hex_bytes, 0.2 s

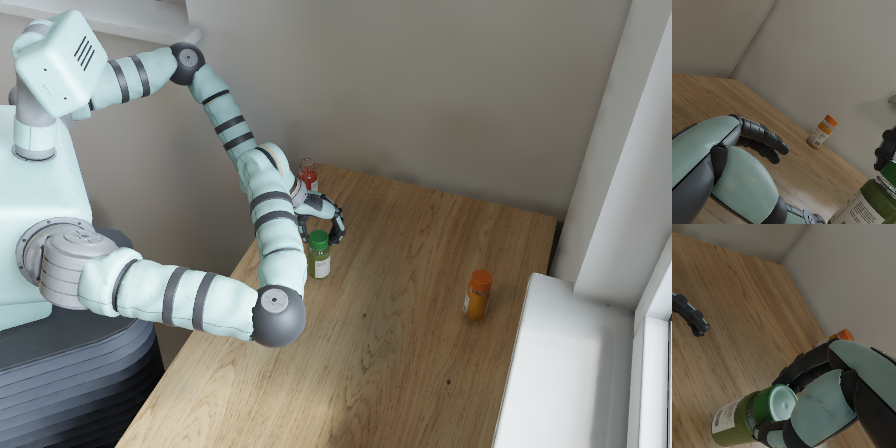R -32 882 929, -2 100 0, 100 2 4, 31, tips 12 16 104, 18 58 105, 3 60 105. L -34 937 1028, 27 13 -95, -96 0 -27, 62, tips 13 -2 104, 18 -76 105, 3 -77 105. Camera 997, 0 67 74, 100 0 0

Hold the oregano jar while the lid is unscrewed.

9A087886D80F7F29A9CB28008008008008008008008008008008037FA80080080039F800800800800800800800800800
